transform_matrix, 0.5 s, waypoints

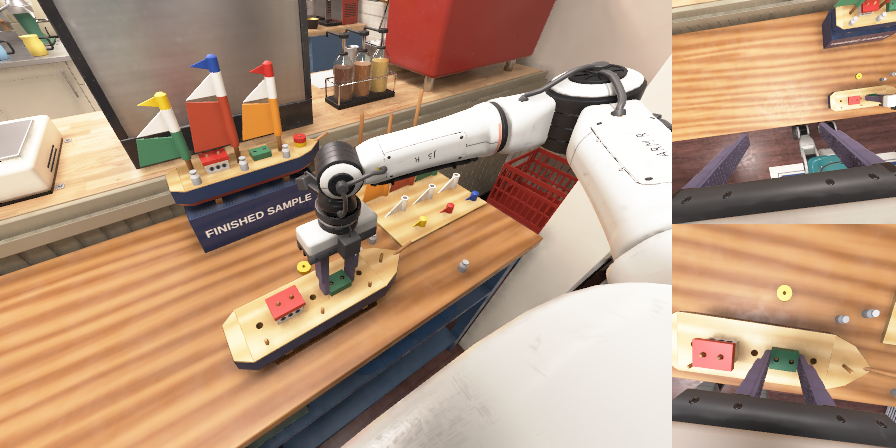R 407 -215 83, 0 0 -100, -1 -100 0, 47. L 433 270 516, 0 0 -100, 0 -100 0, 128. Base. Head -32 44. Camera 140 -44 547, 61 -38 -69, -53 -85 0
right matrix: 1.000 -0.007 0.005 0.407 -0.007 -1.000 0.004 -0.215 0.005 -0.004 -1.000 0.083; gripper: 0.047
left matrix: 1.000 0.002 -0.001 0.433 0.002 -1.000 -0.001 0.270 -0.001 0.001 -1.000 0.516; gripper: 0.128
base: 0.000 0.000 0.000
head: -0.563 0.768

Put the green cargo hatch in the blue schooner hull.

right matrix: 1.000 -0.007 0.006 0.408 -0.007 -1.000 0.004 -0.215 0.006 -0.004 -1.000 0.082; gripper: 0.062
left matrix: 1.000 0.002 0.000 0.433 0.002 -1.000 -0.001 0.270 0.000 0.001 -1.000 0.517
head: -0.560 0.766
